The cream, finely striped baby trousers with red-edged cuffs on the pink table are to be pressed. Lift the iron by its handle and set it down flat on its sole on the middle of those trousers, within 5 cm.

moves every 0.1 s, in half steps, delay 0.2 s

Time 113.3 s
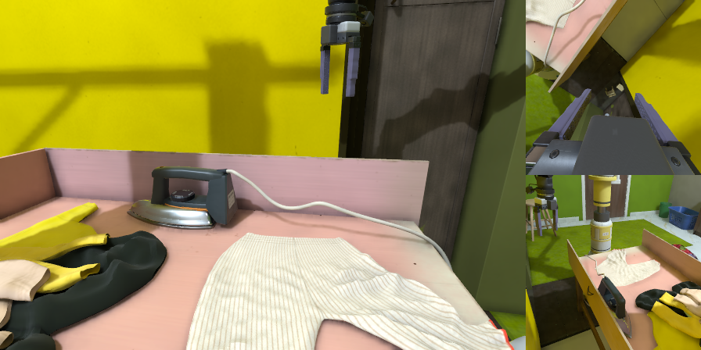C517 R542505424503600507455495589080e562383383

hold
R493500497
R482502491
R461506480500504504500
R435508468501510509500
R415512460501516513500
R401514452501522520500
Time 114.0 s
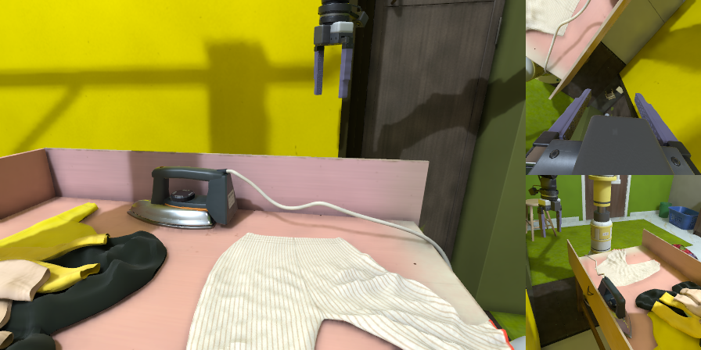C517 R533506420500600507459493591080e557384381

R396516448501524524500
R395518450501526524500
R395520450501526524500
R396522448501526524500
R395524450501526524500
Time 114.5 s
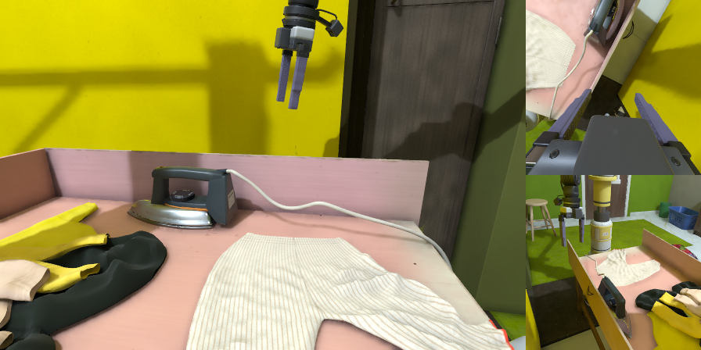C517 R502511405480597512485485598080e545388372

R394526452501526524500
R396530453501526524500
R398534458501526524500
R406538465503520520500
R419542472501512513500
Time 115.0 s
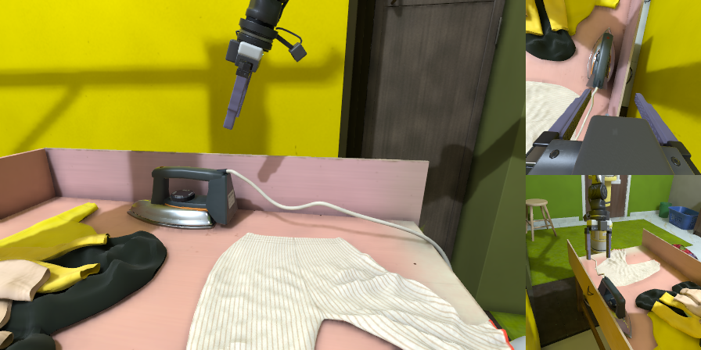C517 R475520392463591520513484598080e532400360

R439538485499506508500
R465530495
R482516502
R493506502
hold
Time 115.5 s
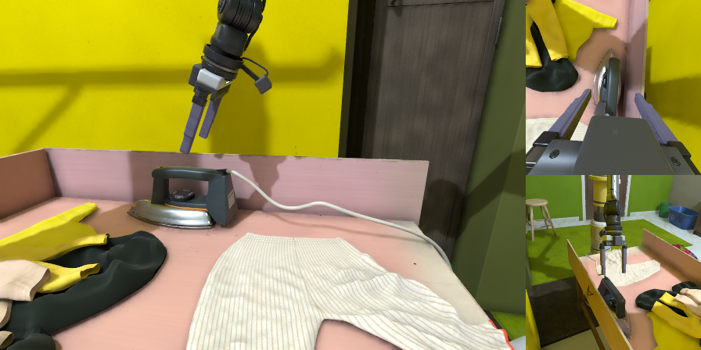C517 R464528389459589522518485597080e524411356

hold
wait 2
R495508502
R492516503
R492520503
R490520505
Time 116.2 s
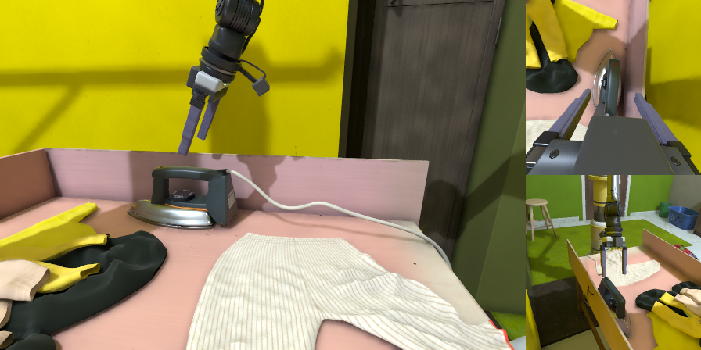C517 R463529390459589522518485597080e523413357

R490520505
R492518503
R492520503500500500488
R482534508
R473550513503500499484
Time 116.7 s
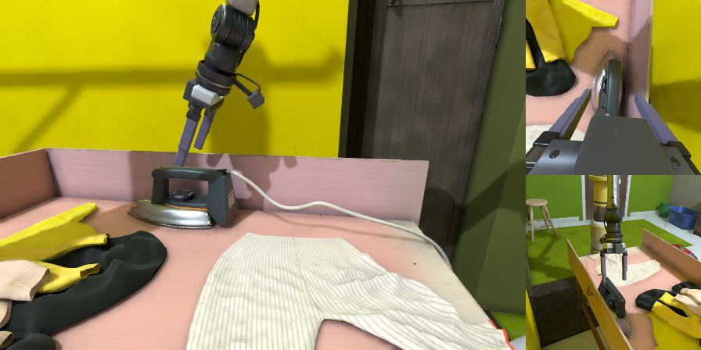C517 R461534391459589521518485597079e522419358

R476552512
R479542511
R484532509
R491524505
R494510504
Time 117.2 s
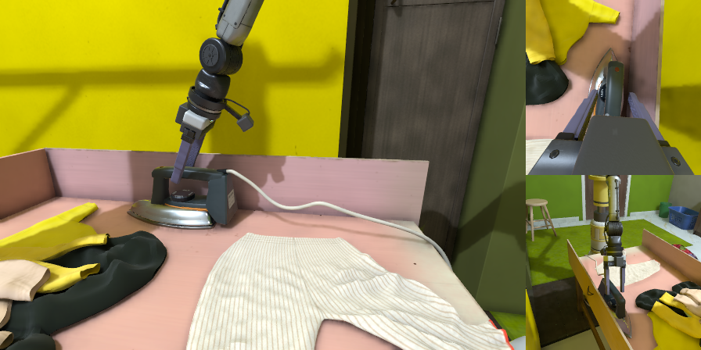C517 R455546394460589522518484597056e523437357

R497504501500500500497
hold
R501500498500500500460
R500500500500500500460
R500500500500500500461
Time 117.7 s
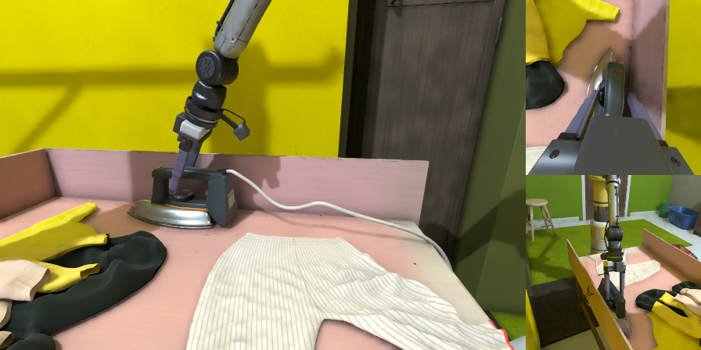C517 R454548394460589522518484597039e523440356

hold
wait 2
R500492500
R500480500
R500458500
R499436497
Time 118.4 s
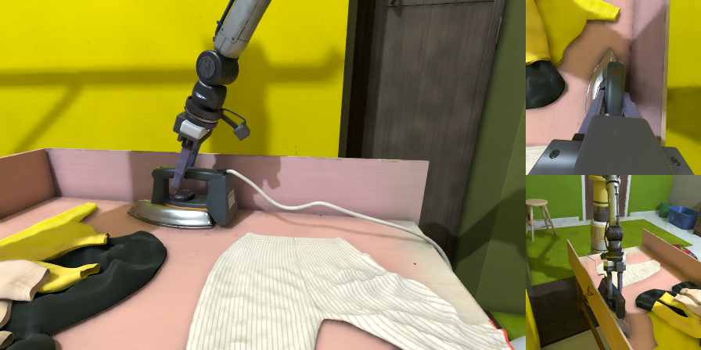C517 R455548394461589522518484597031e523438356

R506430491
R514440486
R511454487
R508472490
R504486495
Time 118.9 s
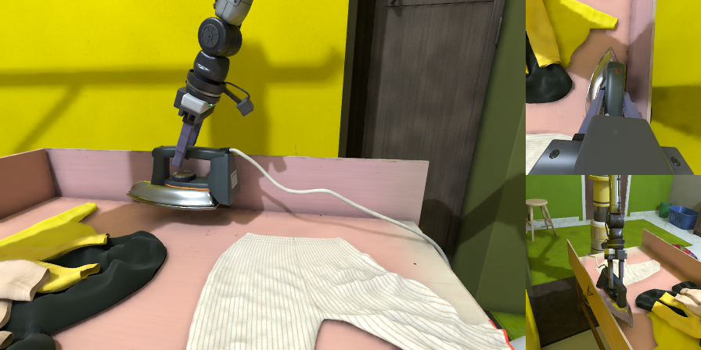C517 R457533391460589522518484597031e521419357

hold
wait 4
R499494502
hold
R499494502
hold
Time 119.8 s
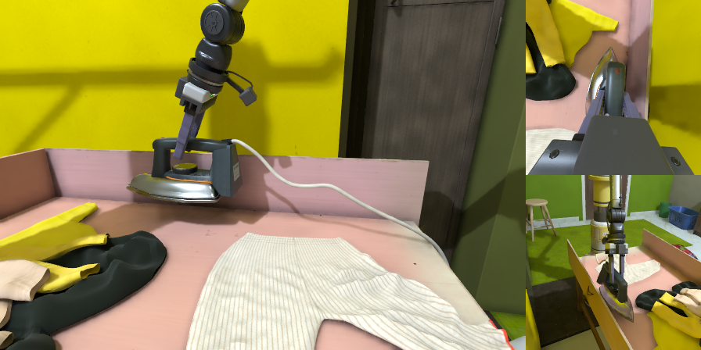C517 R457532391460589522518484597031e521418357

hold
R506494496
R511492487
R521490478497498501500
R531488469500498500500
R545488457501496498500
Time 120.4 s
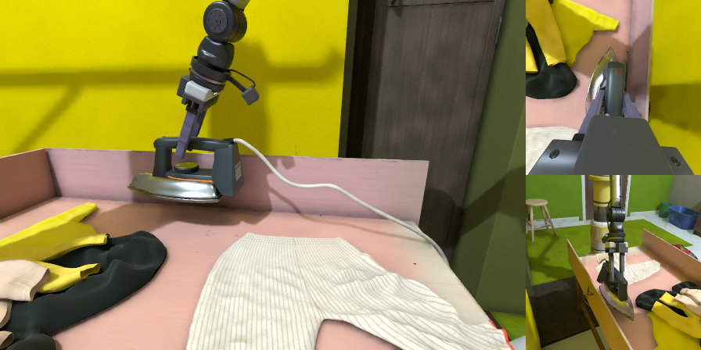C517 R461531387459589521517485597031e521414356

R555486447501494498500
R564488435501490498500
R569490428500486500500
R572492427500484500500
R572496427499484497500
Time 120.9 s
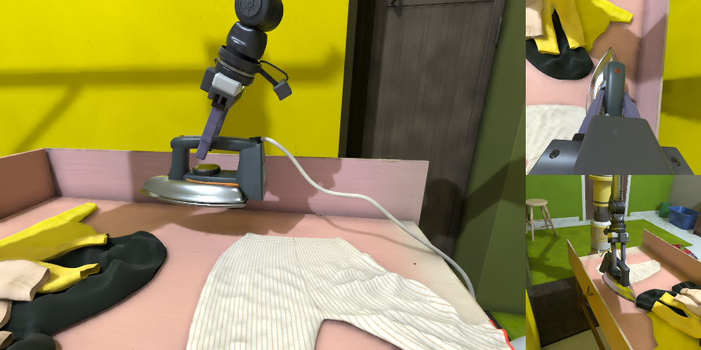C517 R475529373457588519510484598031e521403352

R569498428499484497500
R572500427501484498500
R571504429500484500500
R571508429498484499500
R571512429499484497500
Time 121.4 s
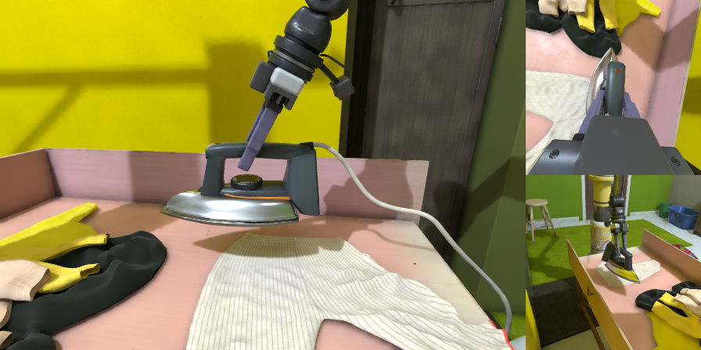C517 R495529353455588512495484599031e520401347

R571518429501486498500
R566528436500490500500
R559536444
R545542457501498498500
R528544472
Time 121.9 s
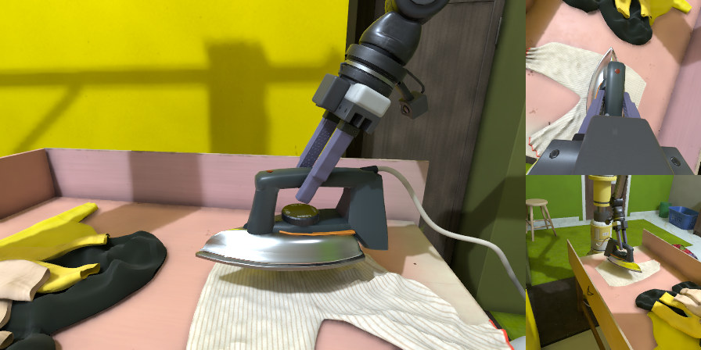C517 R513536335454588507484484597031e518412338

R514538486
R507528492
R503520497
R503514499
R502506501
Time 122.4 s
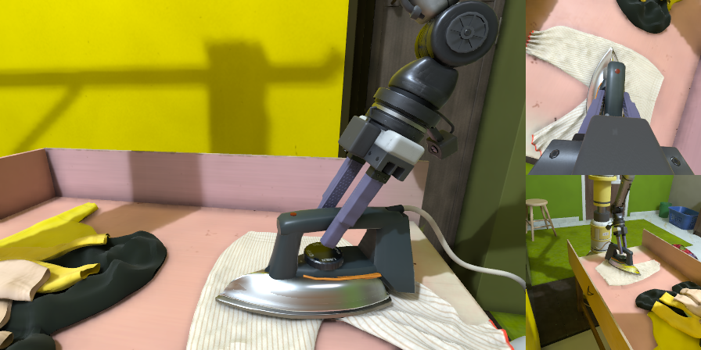C517 R517547331455589507484484597031e517424333

hold
hold
hold
R500504500500500500529
hold
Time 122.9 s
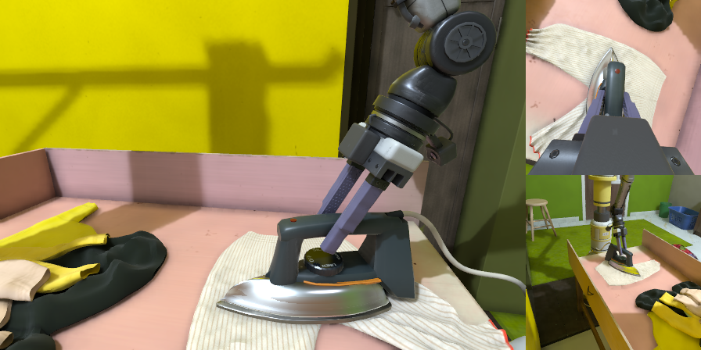C517 R517548331454589507484484597031e517425334

hold
hold
R503498499
R507490498
R512476498500500500511
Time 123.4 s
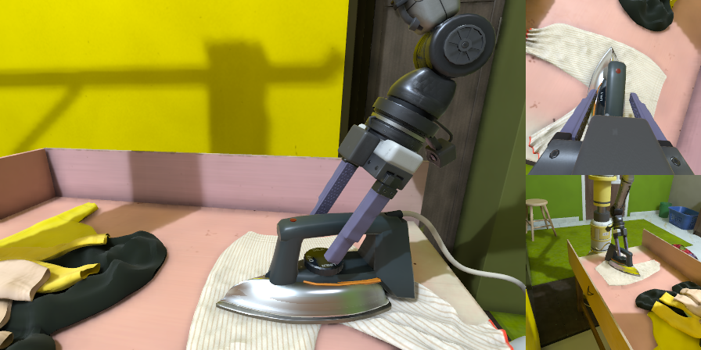C517 R517548331454589507484484597060e517425334

R516456498
R520436497500500500519e496448505
R522420498
R520412497
R514418497
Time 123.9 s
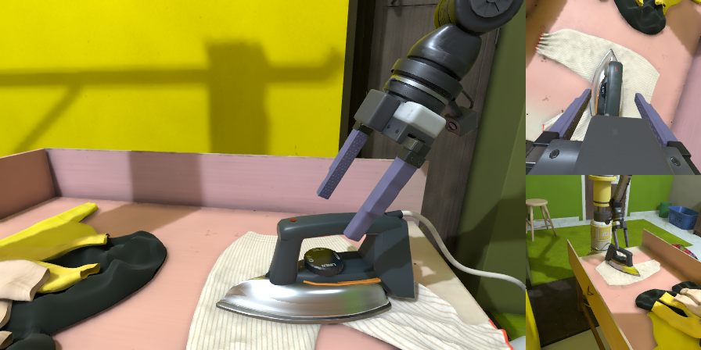C517 R522531331454589507484484597080e517414335

R510432497
R507454498
R504474500
R500488500
hold
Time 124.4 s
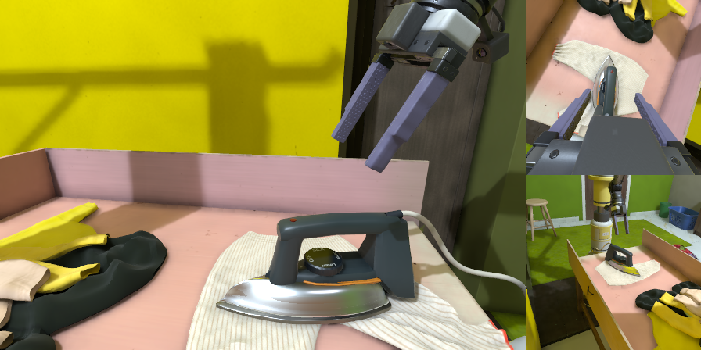C517 R525518330454589507484484597080e520398334

hold
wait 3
R501502498
hold
hold
hold
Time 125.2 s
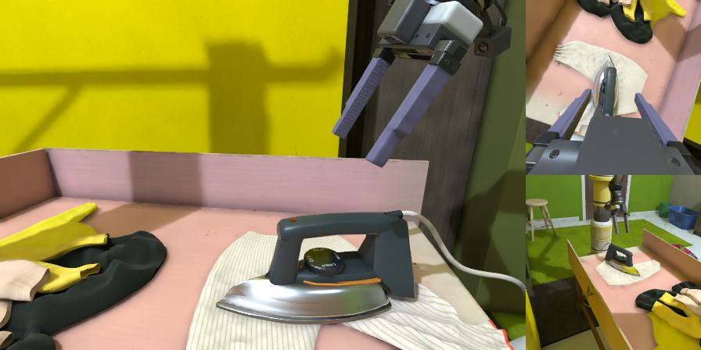C517 R524518330454589507484484597080e520398334

hold
hold
hold
hold
hold
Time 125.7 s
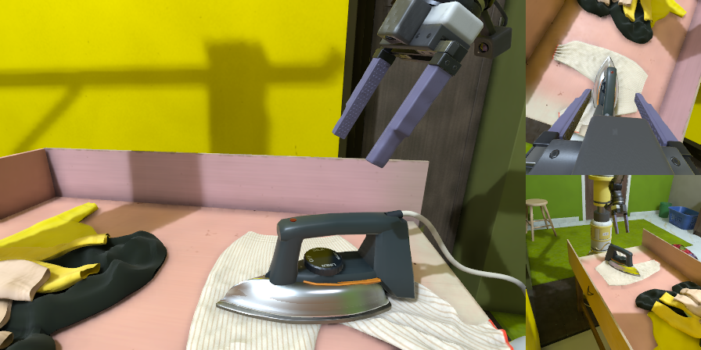C517 R524518330454589507484484597080e520398334

hold
hold
hold
hold
hold
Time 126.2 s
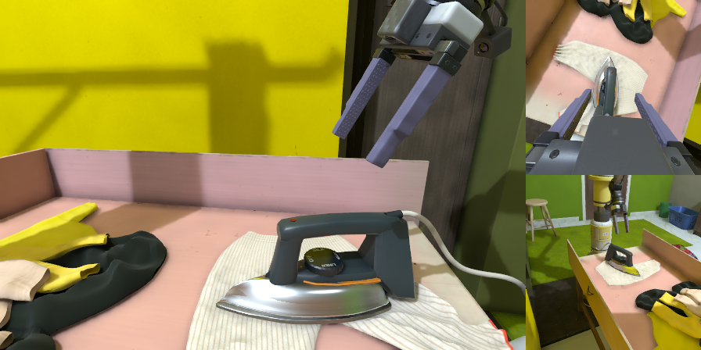C517 R524518330454589507484484597080e520398334

done
